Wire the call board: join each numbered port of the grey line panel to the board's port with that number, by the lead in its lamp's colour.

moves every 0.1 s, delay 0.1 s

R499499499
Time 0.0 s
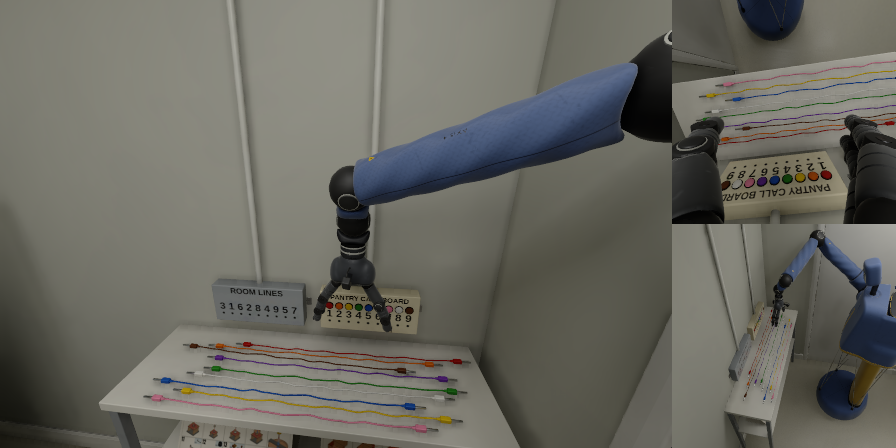C516 R510599383499600501405499530152t500408677i515590678m485590678e592477318 E518517

R499497499
R498492499e499495502
R498485499e499487502
R498478499e499481502
R499474499e500479501
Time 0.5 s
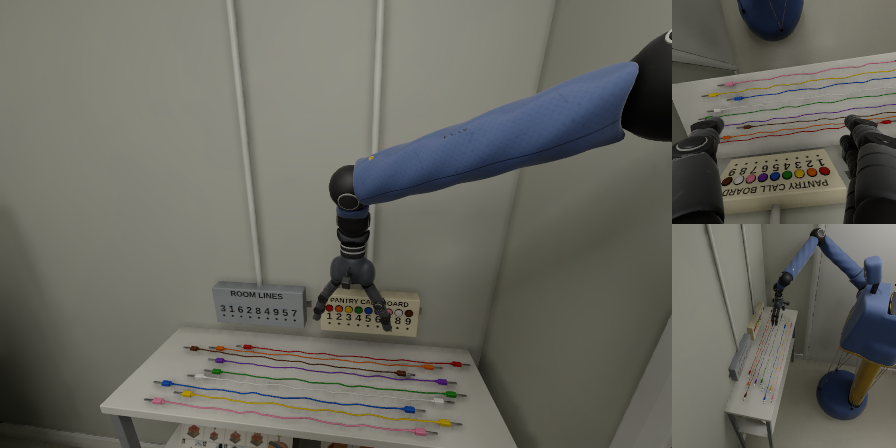C516 R510599383499600500405499530152t500408677i515590678m485590678e591478318 E518517

R499471499e500477500
R499474499e500479501
R498477500e499481502
R498479500e499482502
R498478499e499481502
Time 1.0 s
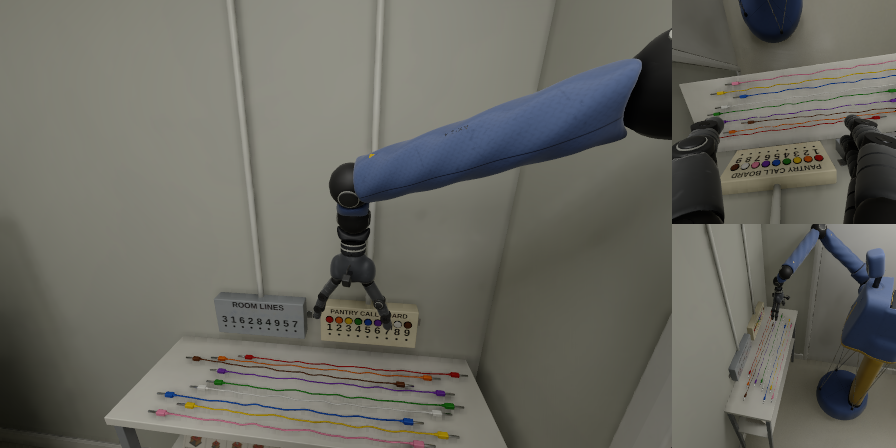C516 R510598383499600500405499530152t500408677i515590678m485590678e592478318 E518517

R499477499e500480501
R499478499e500481502
R499479499e500482502
R498479499e499482502
R498479499e499482502
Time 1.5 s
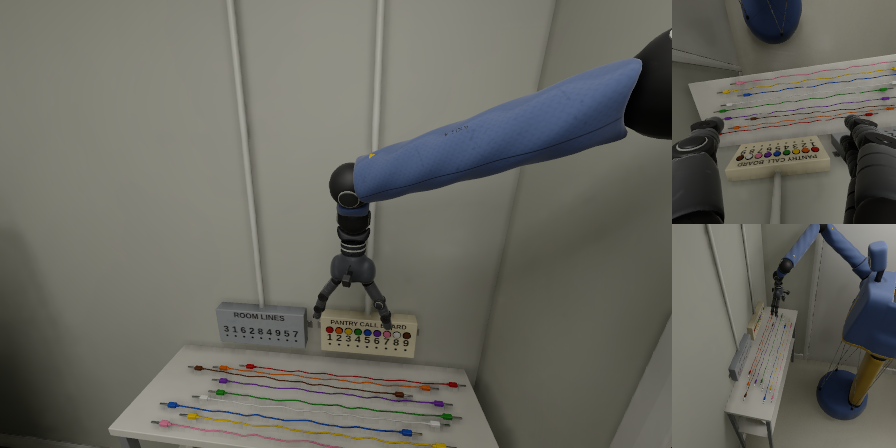C516 R510598383499600500405499530152t500408677i515590678m485590678e592478318 E518517

R498481499e500483503
R498486499e500486504
R499493499
hold
hold
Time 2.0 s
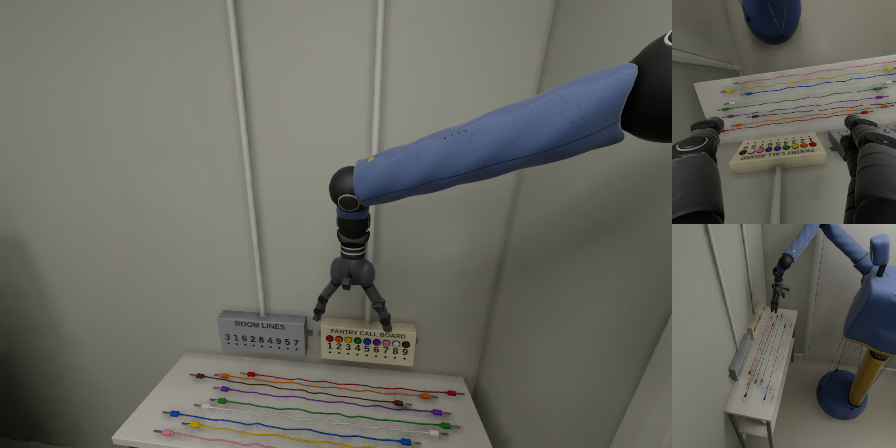C516 R510600383499600500405499530152t500408677i515590678m485590678e592477318 E518517

hold
R498498499
hold
B500504502
B501511504
B502520508
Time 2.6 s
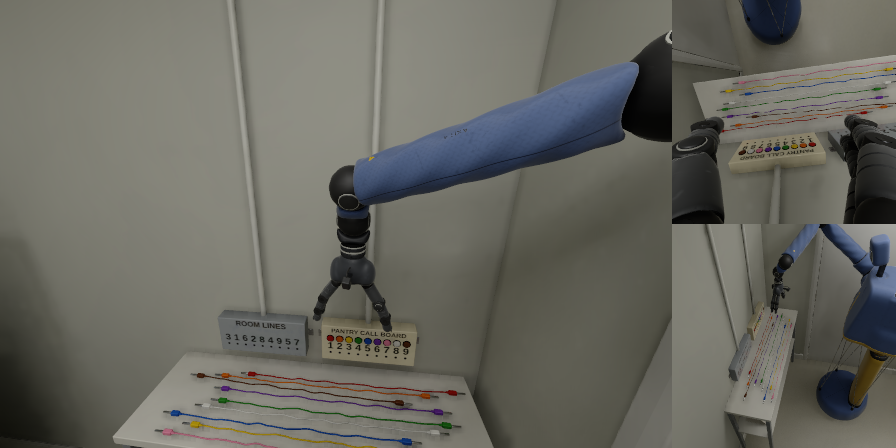C516 R510599383499600501405499530152t500408677i515590678m485590678e591477318 E518517

B504529511
B504538515
B505545518
B505552521
B506558523
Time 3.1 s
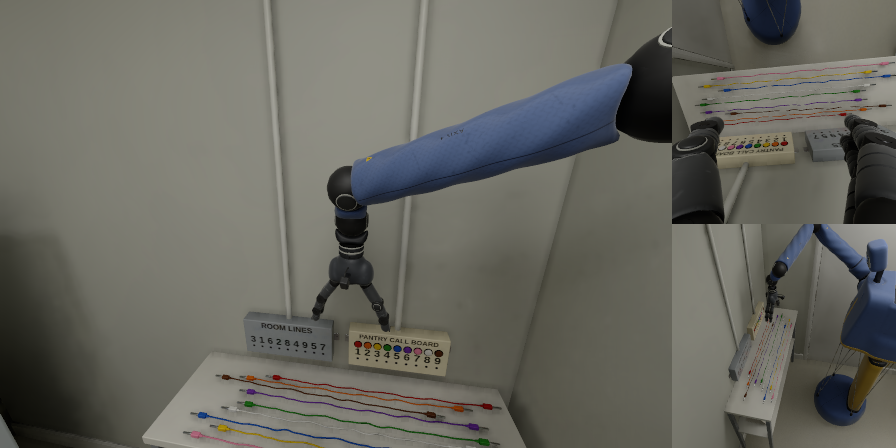C516 R509599383499600500405499530152t500408677i515590678m485590678e593477317 E518517

B506563525
B506567527
B506570528
B507572529
B507572529
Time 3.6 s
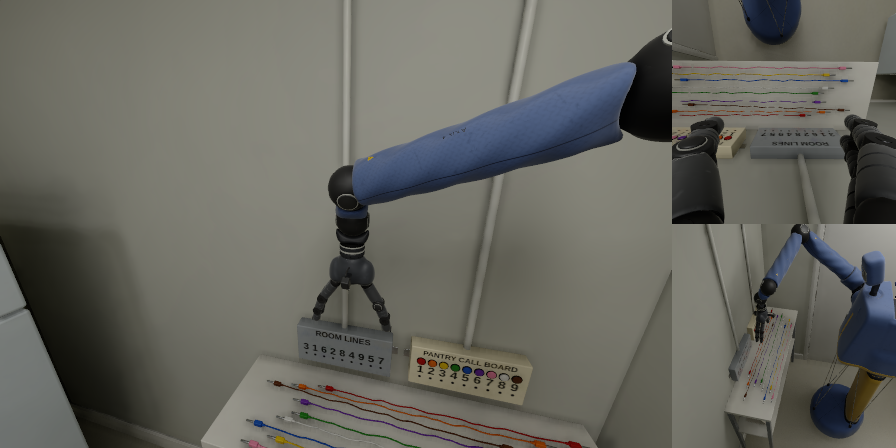C516 R509599383499600500405499530152t500408677i515590678m485590678e595477316 E518517

B507572529
B506570528
B506567527
B506562525
B506557523
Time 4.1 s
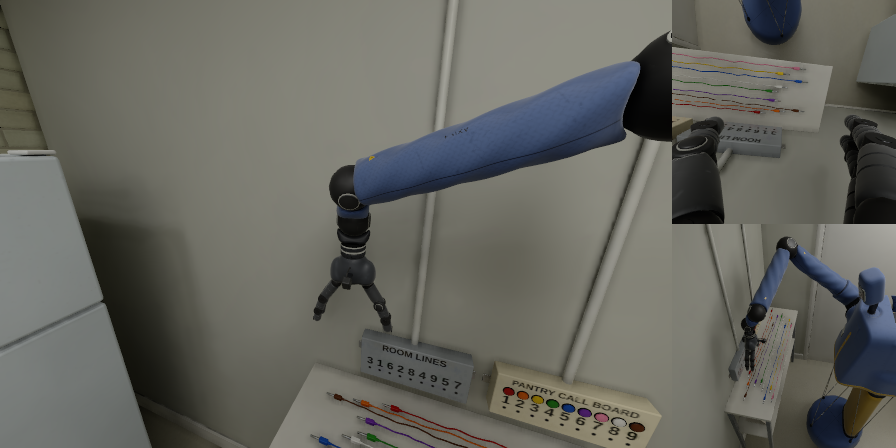C516 R510599383499600500405499530152t500408677i515590678m485590678e596477315 E518517

B505552520
B504545518
B504537515
B503528512
B502520508
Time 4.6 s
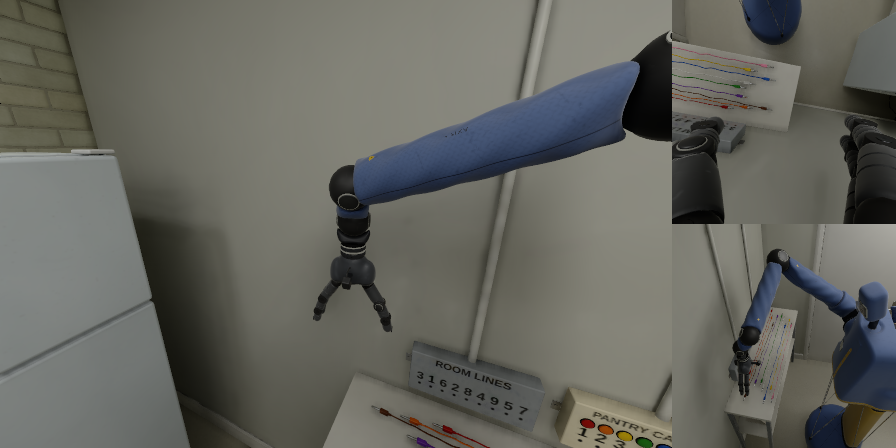C516 R510599383500600500405500530152t500408677i515590678m485590678e595477316 E518517

B501511504
hold
hold
hold
hold
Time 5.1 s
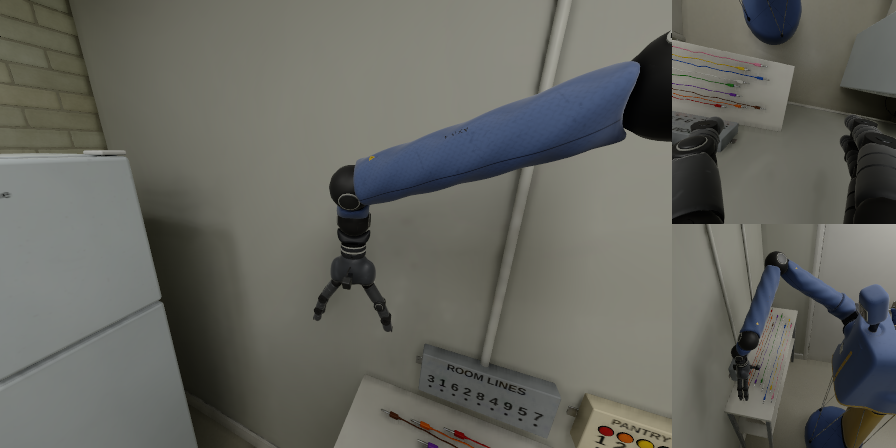C516 R510599383499600500405499530152t500408677i515590678m485590678e592477318 E518517

hold
hold
R498499499 E492507
E468525
E434551
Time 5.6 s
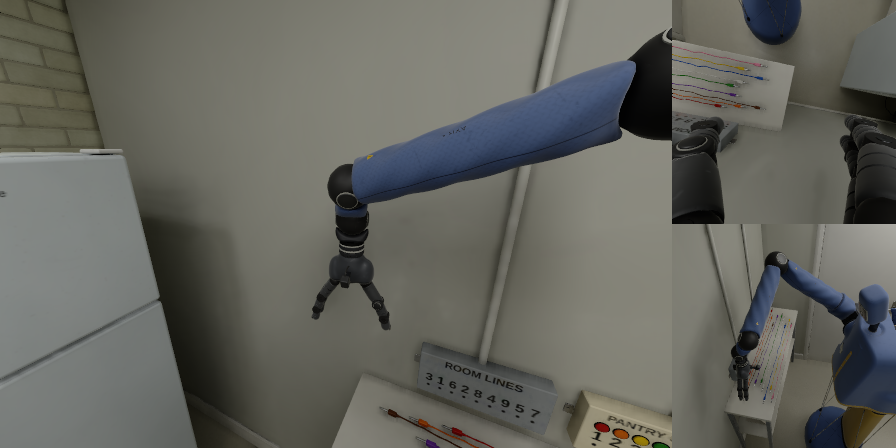C517 R508599383499600500404499528152t500408677i515590678m485590678e590477319 E517518

E402576
E384591
E383592
E402577
E436550
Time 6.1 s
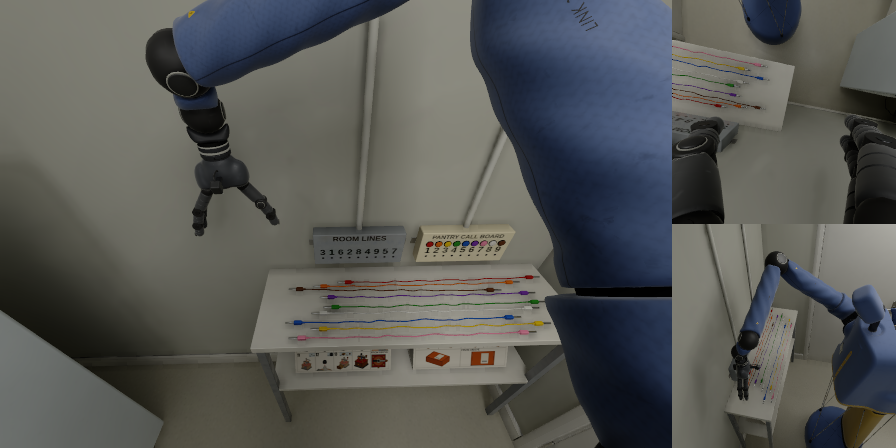C540 R428589372499600500403499478152t500408677i515590678m485590678e532467357 E487541

hold
hold
hold
hold
hold
hold
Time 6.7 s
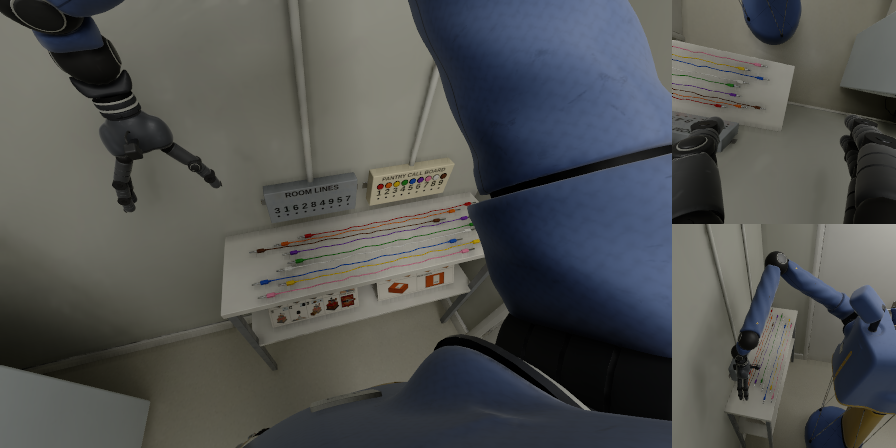C547 R406587361499600500408499462152t500408677i515590678m485590678e510465363 E478548

R513503503500503500500t500503500i500497500m500497500
R529507508500505500500t500512500i500489500m500489500
R545511513500508500500i500488500m500488500e539507517
R554513516500509500500t500510499i500489499m500489499e546507517
R558514517500510500500t500508499i500490499m500490499e551509517
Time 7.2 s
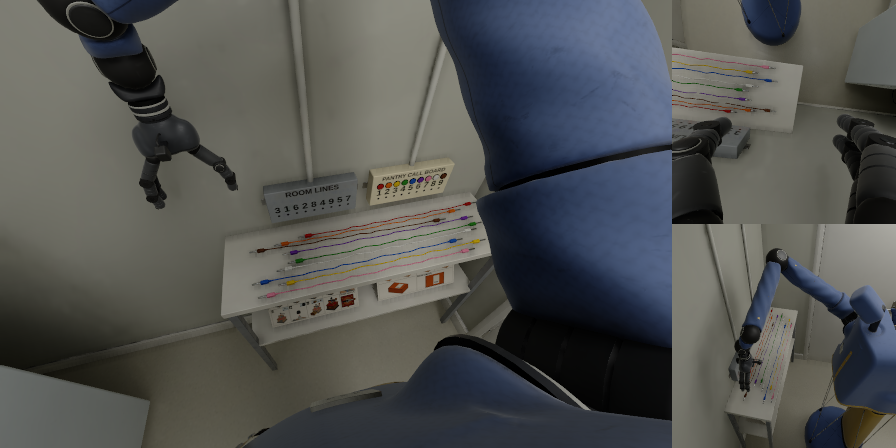C547 R420590365499600500405499470136t500420677i515578679m485578679e520466367 E478548

R557514517500510499500t500507500i500489500m500489500e551511516
R556515517500511499500t500506500i500488500m500488500e550512513
R556515517500511499500t500506500i500488500m500488500e551512511
R556514517500510499500t500507500i500488500m500488500e552512509
R557514516500510499500t500508500i500488500m500488500e552513507
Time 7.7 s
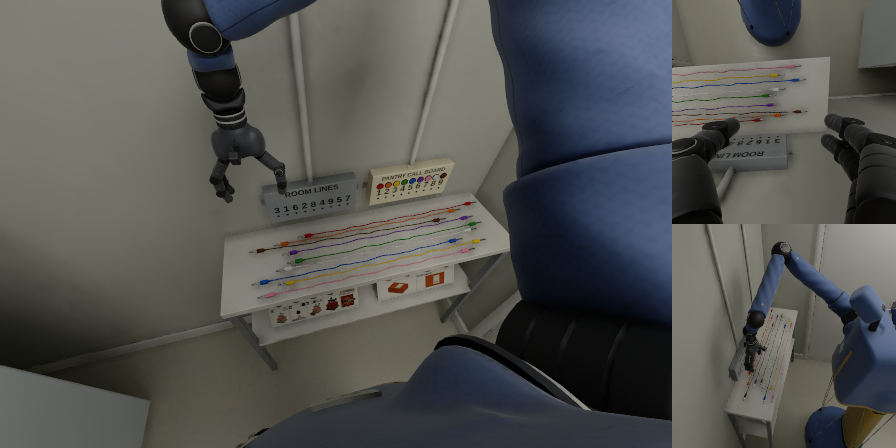C547 R450599374499600500401499489108t500430677i515561678m485561678e548471374 E478548

R557515516501510499500t500509500i500488500m500488500e553514504
R557515517501510499500t500509500i500488500m500488500e553515502
R557514517500510499500t500509500i500488500m500488500e553515499
R557514517500511499500t500509500i500488500m500488500e554516497
R557514517500511499500t500509500i500488500m500488500e553518495
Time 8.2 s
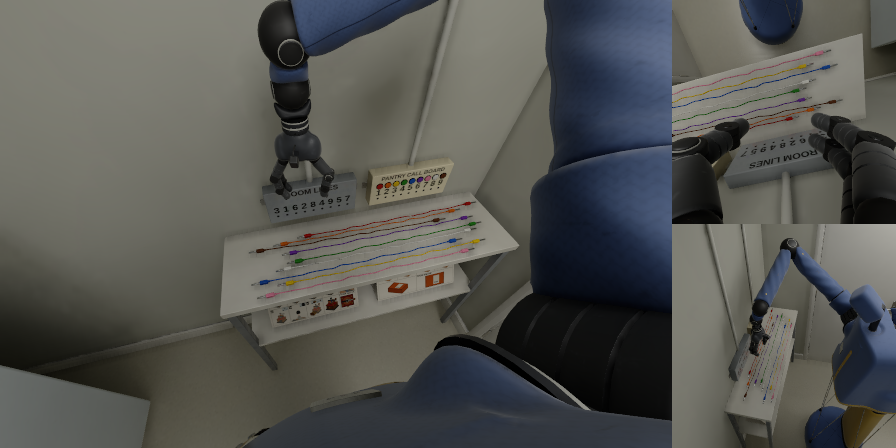C547 R480607384499600500400499507077t500444677i515543678m485543678e576478375 E478548

R557514517500510499500t500511500i500488500m500488500e553518493
R557514517501510499500t500512500i500488500m500488500e552519491
R557514516501510499500t500512500i500488500m500488500e551520489
R557514516500510499500t500512500i500495500m500495500e550521487
R557514517500510499500t500512500i500495500m500495500e549522485
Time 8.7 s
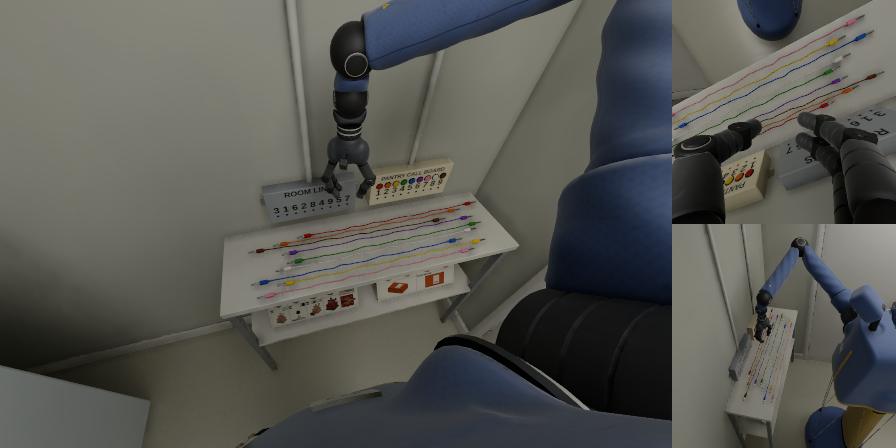C547 R510616393499600500403499526042t500461677i515525678m485525678e604487371 E478548

R557514517501511499500t500512500e547523483
R557514517501511499500t500503499i500497499m500497499e546523481
R557514517501510499500t500511496i500489497m500489497e544523480
R557513517500510499500t500503500i500499500m500499500e541524480
R557513516500510499500t500511497i500494498m500494498e539525479
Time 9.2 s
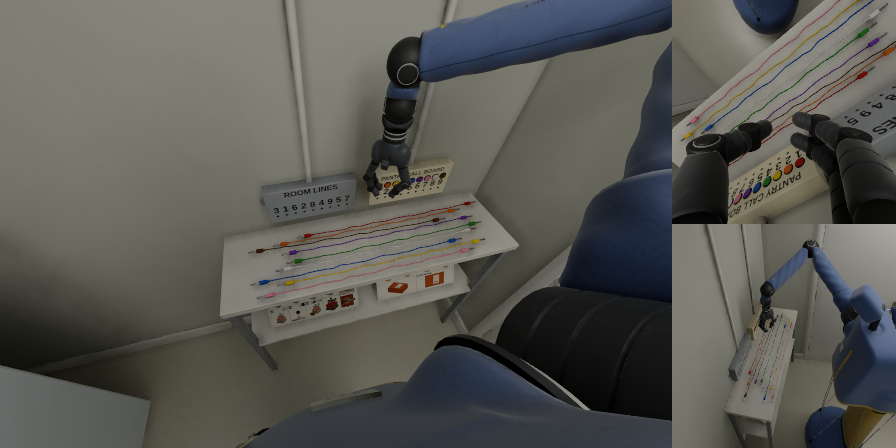C547 R540624402499600500410499544019t500476675i515517677m485517677e629499361 E478548

R556514517501510499500t500499502i500505502m500505502
R556514517501510499500t500503500i500499500m500499500e537538479
R557514516501511499500t500497502i500504501m500504501e535538478
R557514516500511499500i500503501m500503501e530534479
R554513516501510499500e526533480
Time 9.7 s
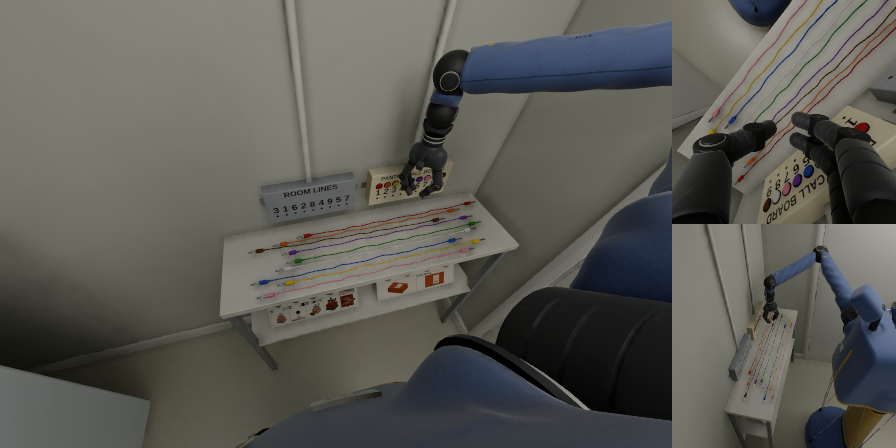C547 R570633412499600500420499560018t500478676i515519677m485519677e650515349 E478548

R554513517501510499500e523530481
R556513517501510499500e519523482
R557513517501510499500e515517484
R557514517501510499500e512516487
R557513517501510499500e509514490
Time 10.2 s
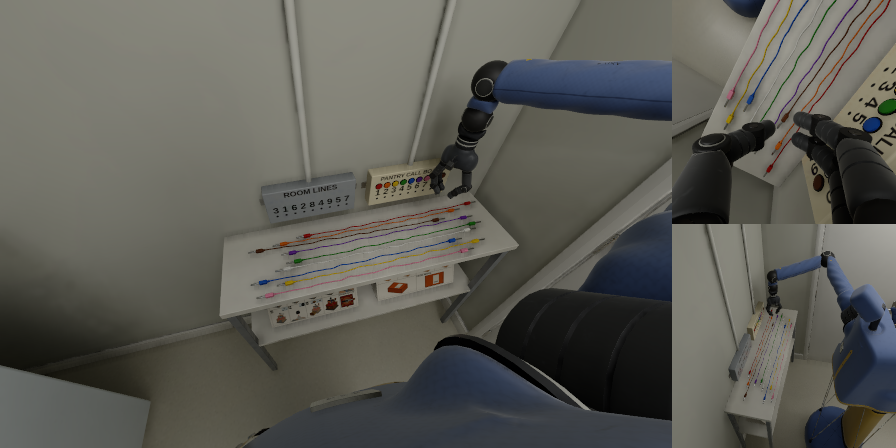C547 R600641421499600500432499574022t500477676i515521678m485521678e661528338 E478548

R557513517501511499500e506511493
R556514517501511499500e505509494
R556513518501510499500
R556513518501510499500
R556513518501510499500
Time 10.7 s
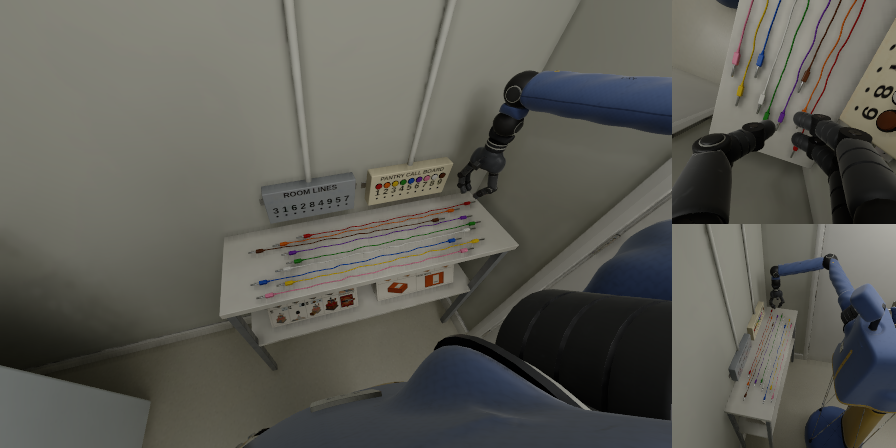C547 R630650430499600499448500585022t500477676i515521678m485521678e665534333 E478548

R552516521501511499500e491500513
R545520525501511499500e484496522
R528524528501510498500e476496532
R511527529501509498500e471499537
R497529530502508499500e467504540
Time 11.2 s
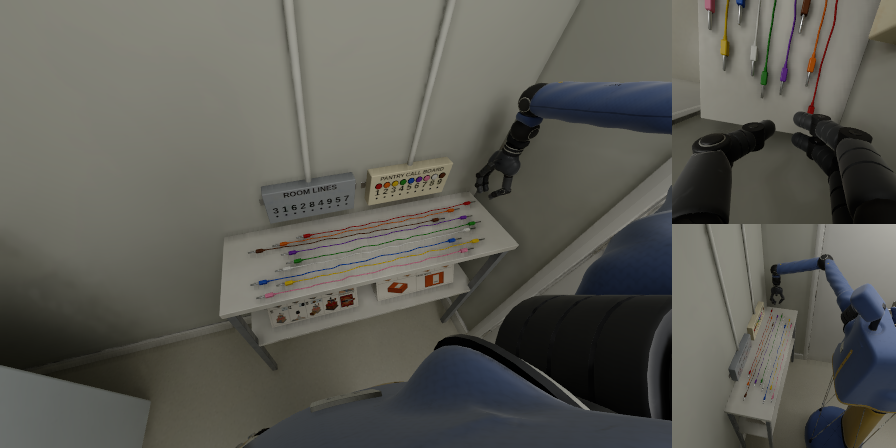C547 R653662442499600499465501594022t500477676i515521678m485521678e660535340 E478548

R492529529502507499500
R490524523501505500500
R491517517501504500500e480519523
R494508509
hold
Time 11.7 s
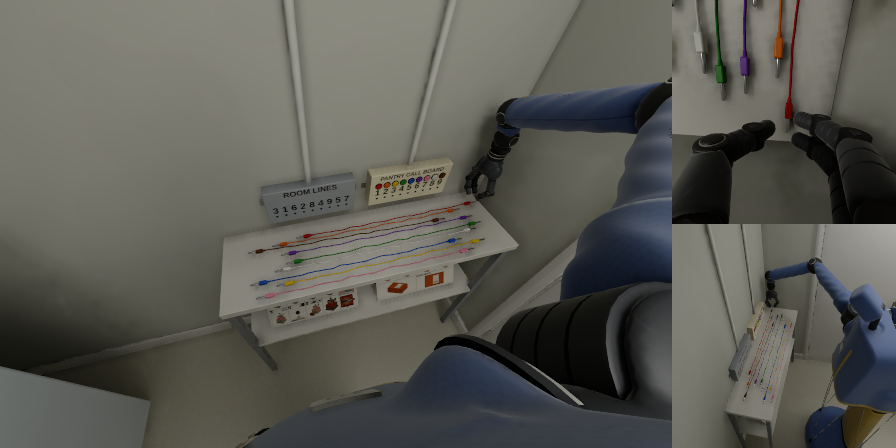C547 R651675454500600499475501597022t500477676i515521678m485521678e647539355 E478548

R498498499
hold
hold
hold
R499497498
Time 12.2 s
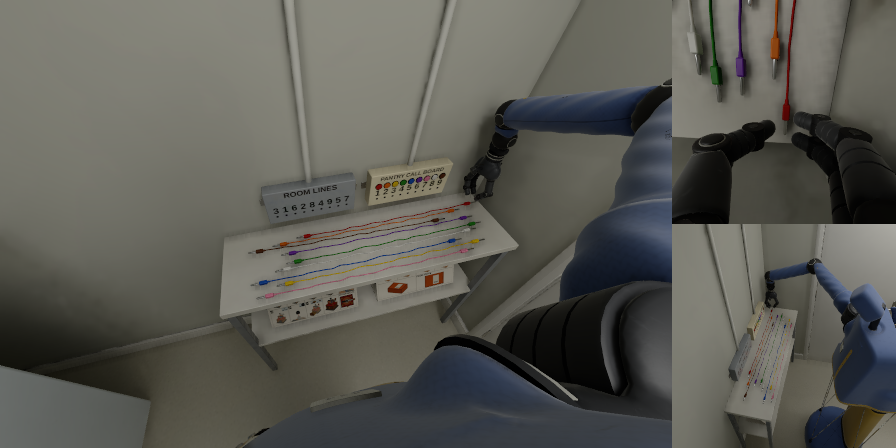C547 R651676455500600500475500597022t500477676i515521678m485521678e647540356 E478548

R498496498
hold
R499497498
hold
hold
R497506498i500499500m500499500e496512506
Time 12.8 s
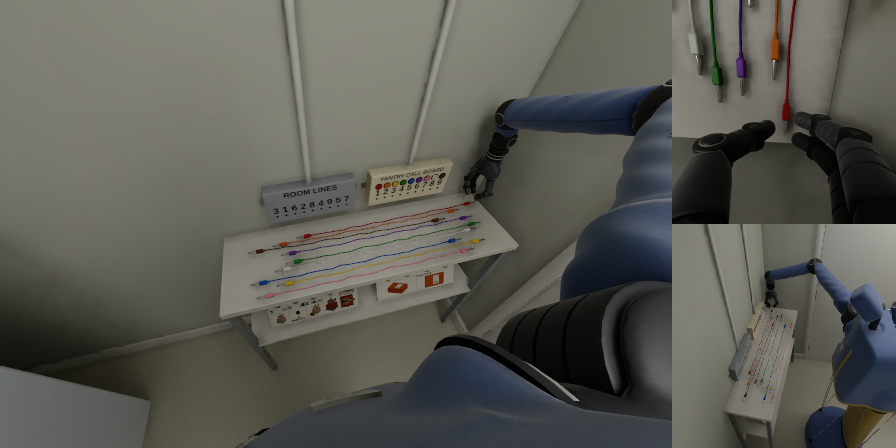C547 R651675455500600500475500597022t500477676i515521678m485521678e647540355 E478548

R494514498t500505499i500495499m500495499e494519507
R494519498t500502500i500498500m500498500e493522508
R495518499t500506498i500495498m500495498e492520508
R497516498t500499500i500501500m500501500e492518507
R498512498t500499501e492515505
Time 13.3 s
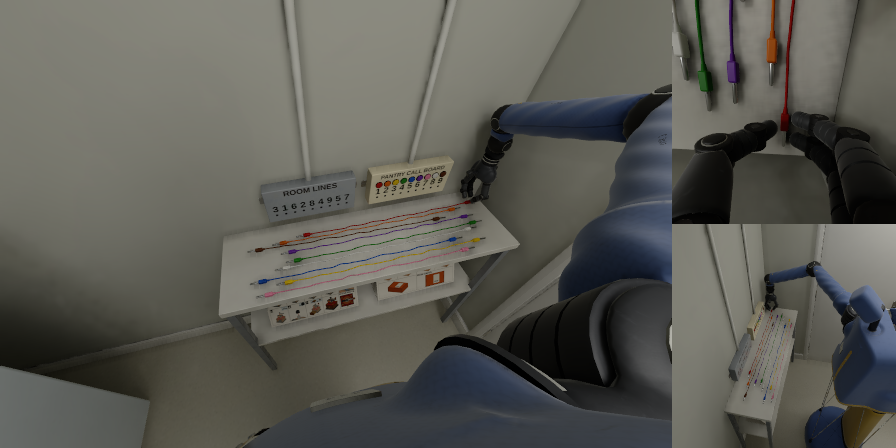C547 R649680455500600500475500597015t500480676i515518678m485518678e646544356 E478548

R499509498i500502501m500502501e493514505
R499506498e494514504
Re494509505
R500503499
hold
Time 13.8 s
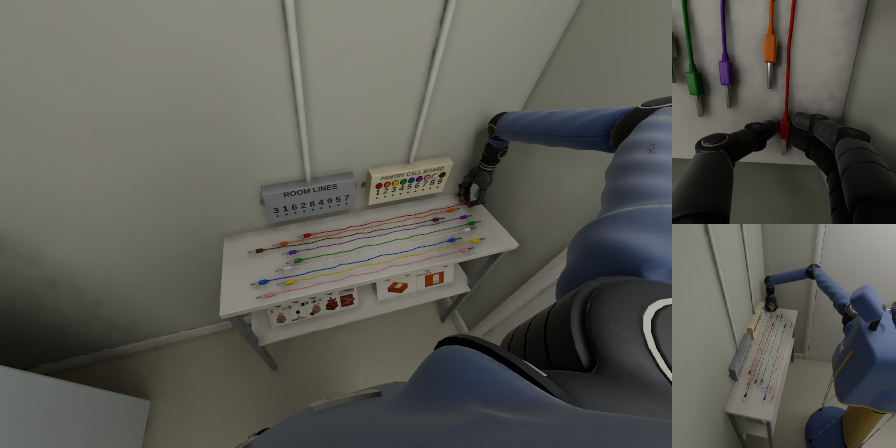C547 R649686455500600500475500597016t500480676i515519678m485519678e646551357 E478548

hold
Rt500504500i500496500m500496500
hold
Ri500496500m500496500
Rt500504500i500496500m500496500
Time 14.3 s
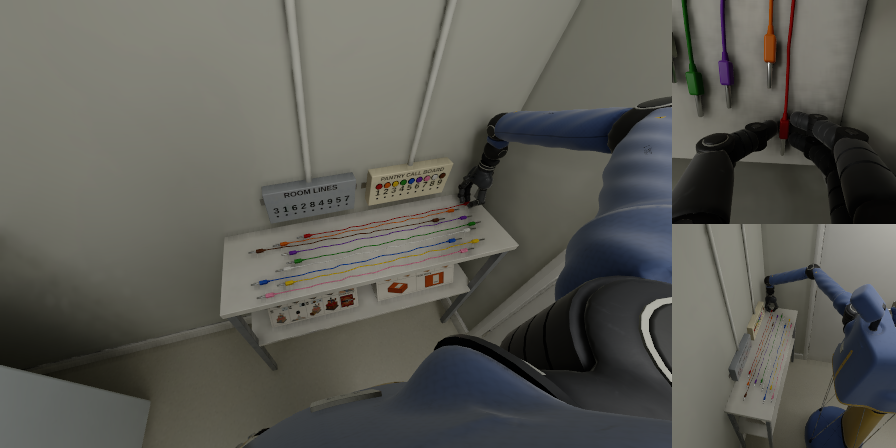C547 R649686455500600499475501597013t500481676i515516678m485516678e646551358 E478548

Rt500499500i500496500m500496500
Rt500501500i500501500m500501500
Rt500508497i500496498m500496498
Rt500516494i500491496m500491496
Rt500521491i500486494m500486494
Rt500518492
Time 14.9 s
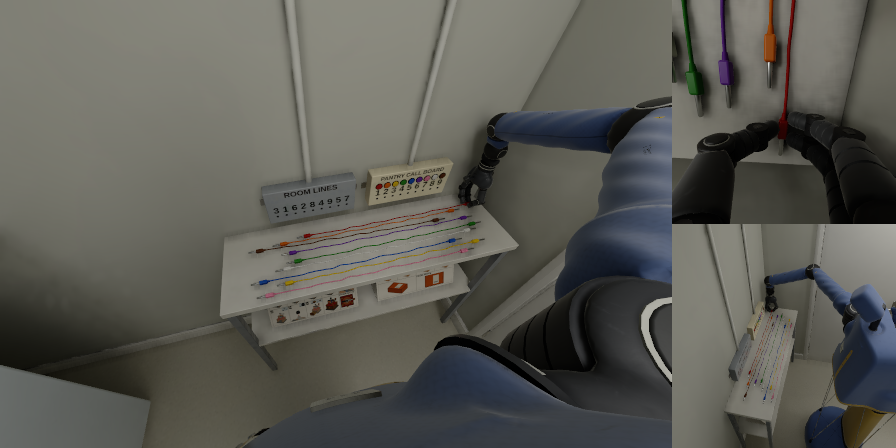C547 R649686455500600499475501597008t500483676i515514677m485514677e646551358 E478548

R499498498
R500491497i500486495
R499480494501499500500
R496470491t500512496i500490497m500491497
R487465483501494500500t500511496
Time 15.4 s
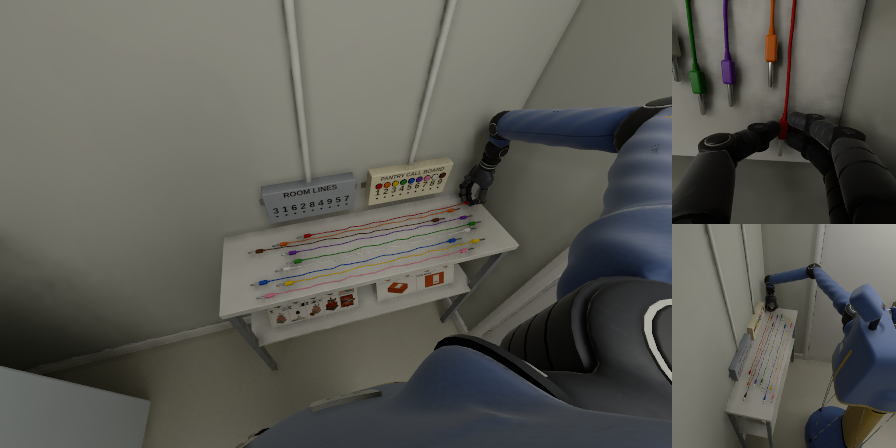C548 R649684454500600500475500597007t500484675i515514677m485513677e648549354 E478548

R474464474500485500500t500512495i500489496
R464465467500479500500
R460467465500477500500t500515494i500488495m500489496
R458470465500476499500t500516493i500486494m500487495
R455473467499476499500t500517492m500486494e508493489
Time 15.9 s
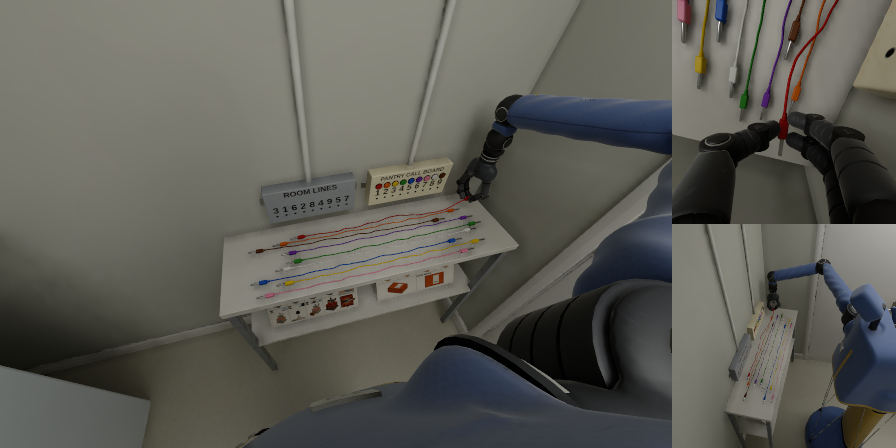C547 R635666442501600503450498587007t500484676i515514678m485513677e660544341 E478548

R451479469499476500500e503493495
R447485471499476500500
R445492473499476500500
R443497476499476500500
R442501478499476500500e486495518
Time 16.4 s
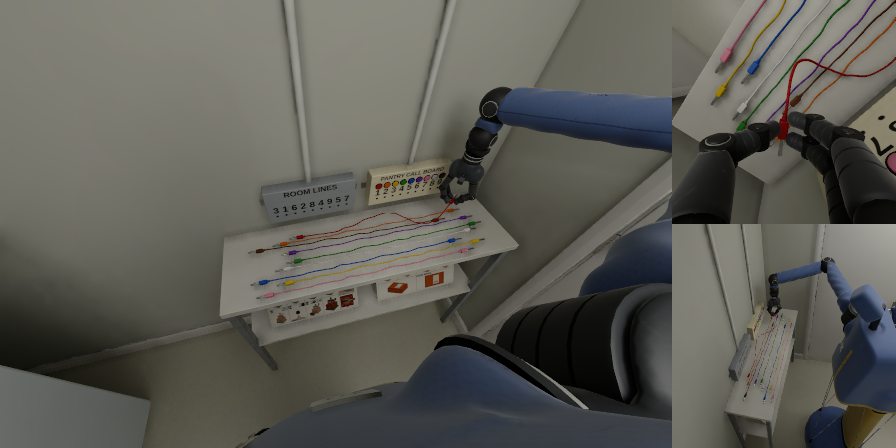C547 R609657427501600504418499557007t500484676i515514678m485513677e663541337 E478548

R441502479500477500500e483494521
R441502480500477500500e482495522
R441503480500477500500e481496523
R441503480500477501500t500515493i500487494m500488495e480496523
R441503480500477501500t500517493i500485494m500487495e477496525
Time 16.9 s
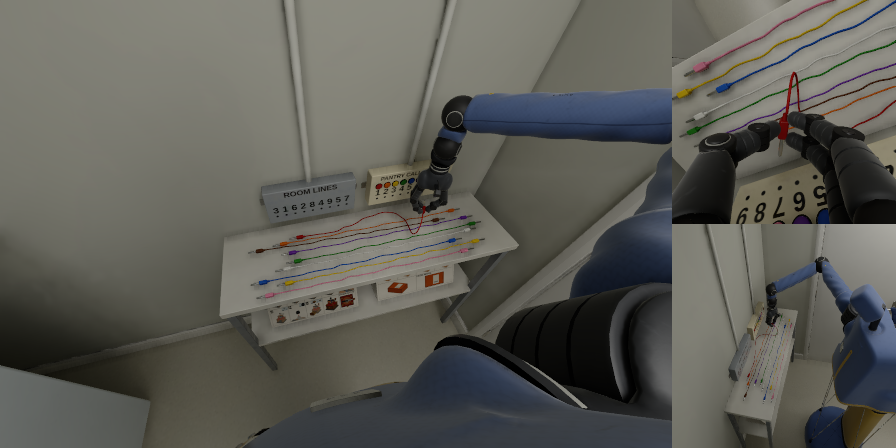C547 R579658416501600505402500518007t500484676i515514678m485513677e655538347 E478548

R445503482500479500500e475497526
R451503485500481500500e474497525
R460503489500485500500e477499521
R470502491500489501500t500515493i500487494m500488495e484500514
R482501494500493501500t500511496i500490496m500491497
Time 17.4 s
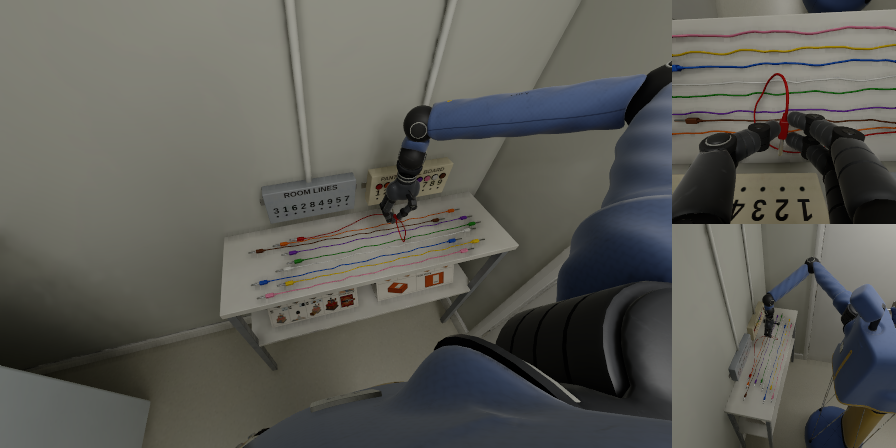C547 R553661409500600505402501482007t500484676i515514678m485513677e642536361 E478548

R493500496t500512495i500489495m500490496
Rt500511496i500490496m500491497
R499498499t500511495m500491496
hold
hold
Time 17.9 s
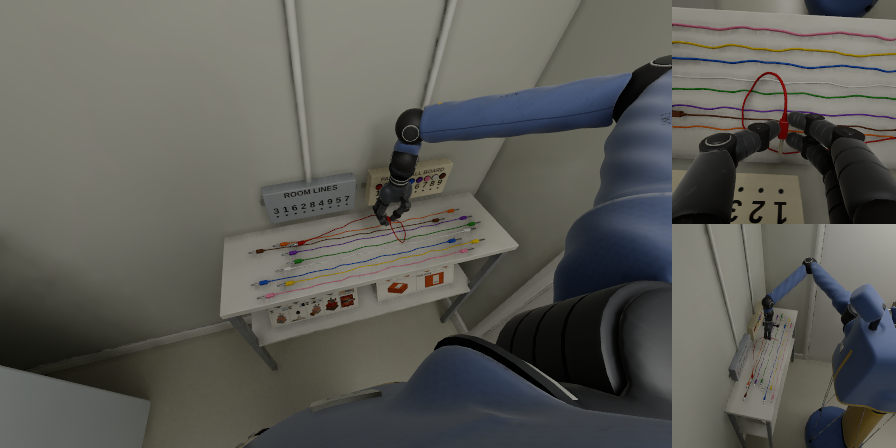C547 R548662407499600505403500476007t500484676i515514678m485513677e639536363 E478548

R497497508500498500500
R494496518500497500500
R491496527500496500500
R490496530500496500500
R491496526e483498512
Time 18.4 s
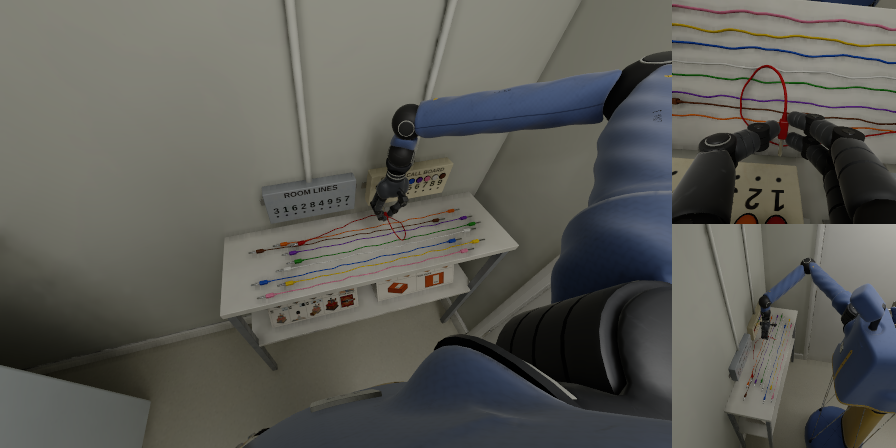C547 R546661415499600505404500473007t500484676i515514677m485513677e635536366 E478548

R493497519e487497509
R495498513e491498506
R497498509
R498498507
R498498505
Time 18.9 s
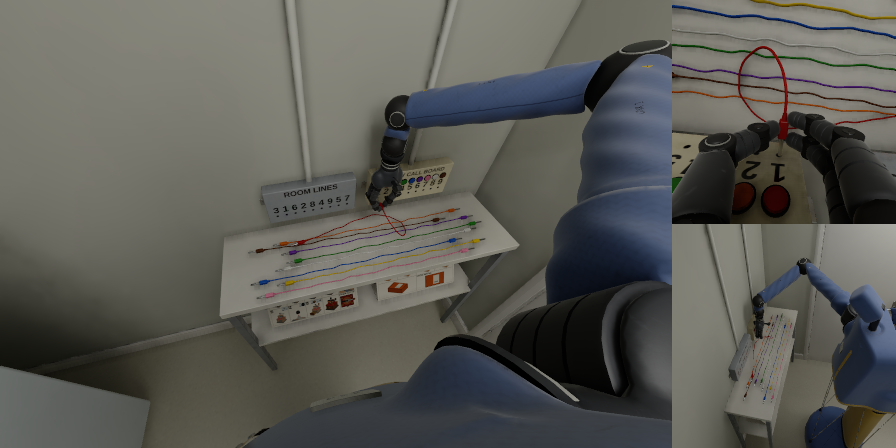C547 R543660425499600505404500471007t500484676i515514677m485513677e629533370 E478548

Rt500513495i500489495
Rt500512496i500490496
hold
Rt500512495
hold
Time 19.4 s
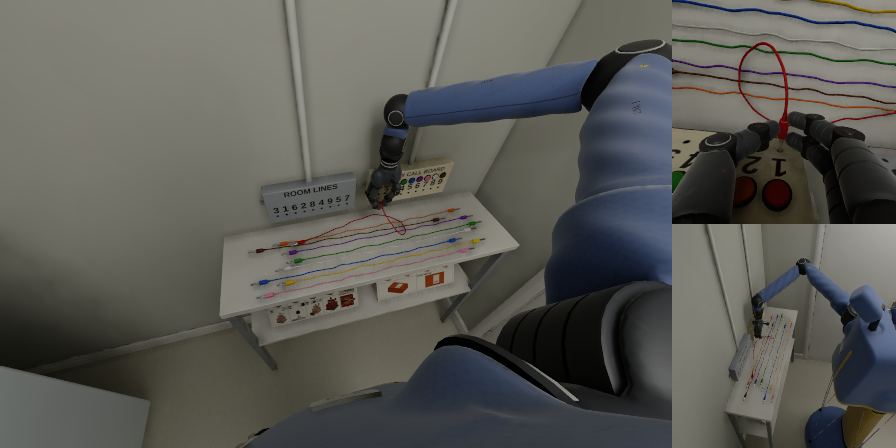C547 R543660426499600505404500471007t500483676i515513677m485513677e628533371 E478548

hold
R498497502
R497496506
R497496508t500513494i500489495
R497496508t500515494i500487495m500489496
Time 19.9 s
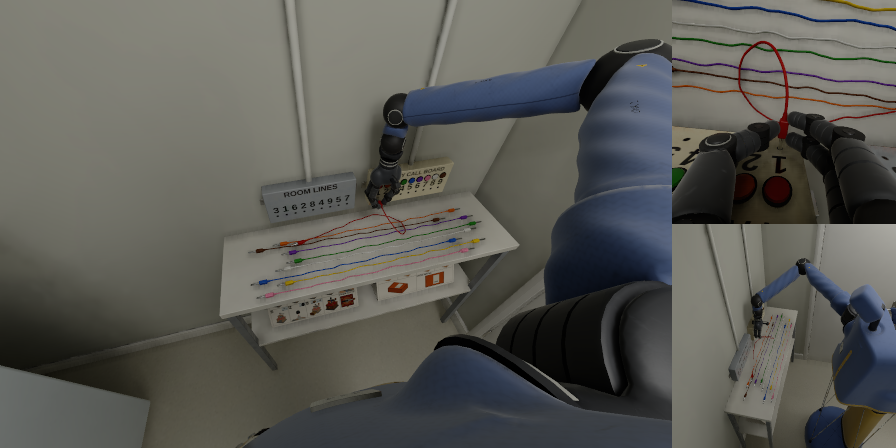C547 R542660428499600505404500471007t500484676i515514677m485513677e627533371 E478548

R497497506t500517492i500486494m500488495
Ri500485494m500487495
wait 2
Rt500509496i500493497m500494497
Rt500501500i500500501m500501500
Rt500499500i500502500m500502500
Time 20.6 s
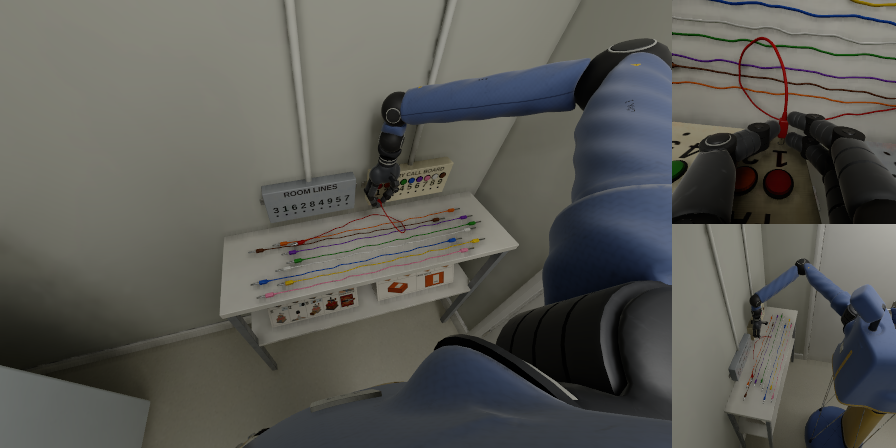C547 R542659430499600504404500470007t500483676i515513677m485513677e626533373 E478548

Rt500498500i500503500m500503500
Rt500497499i500503499m500503500
Rm500503500
Ri500501500
Rt500501500m500504501
